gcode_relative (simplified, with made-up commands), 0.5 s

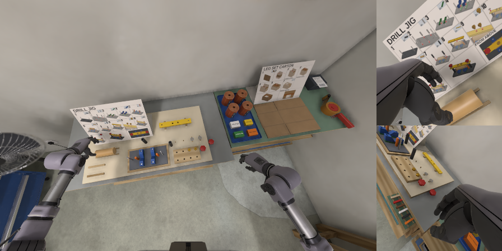R 310 -319 187, 0 0 -100, 82 57 0, 22, tips 15 29 124, 22 66 126, 5 65 125, -11 40 66, -27 38 60. L 412 579 155, 0 0 -100, -99 -17 0, 63, tips 14 -8 124, 24 -86 125, 5 -86 125, -11 -40 66, -27 -38 60. Base. Head 0 66. Camera 220 0 928, 41 0 -91, 0 -100 0

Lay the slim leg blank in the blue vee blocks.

T1 G91 G1 X0.0 Y0.0 Z0.0 A0.0 B0.0 C0.0 S21.4
T2 G91 G1 X-0.1 Y0.0 Z-31.9 A0.0 B0.0 C0.0 S63.7
